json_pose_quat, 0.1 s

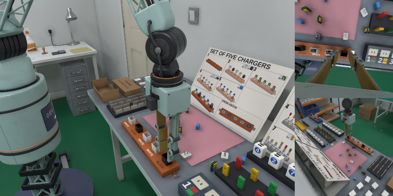R 647 -355 69, 0 0 -100, 41 -91 0, 43. Base. Camera 573 -895 536, 3 89 -45, 100 -6 -5
{"arm": {"position": [0.647, -0.355, 0.069], "rotation": [0.000, 0.978, 0.209, 0.000], "gripper": 0.043}, "base": [0.000, 0.000, 0.000]}

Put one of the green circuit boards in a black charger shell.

{"arm": {"position": [0.659, -0.326, 0.104], "rotation": [0.000, 0.982, 0.187, -0.001], "gripper": 0.028}}
